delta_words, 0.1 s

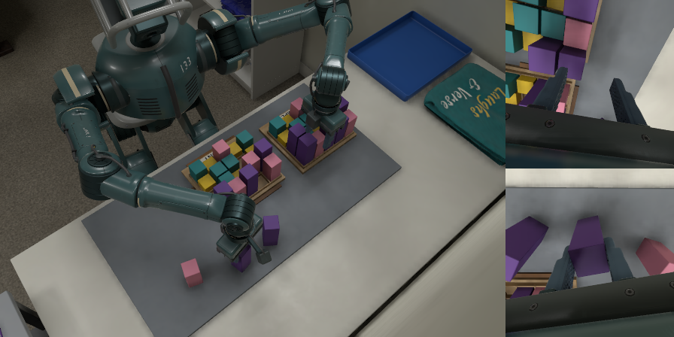R -23 973 371, 0 100 0, -62 0 -79, 38. L 181 902 667, 0 100 0, 62 0 -78, 57. Base. Camera 1075, 1 85 53, 100 -1 0

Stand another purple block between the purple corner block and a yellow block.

R up 18 tipaway 0 close 38 L left 6 up 1 near 11 ccw 1 B500500500
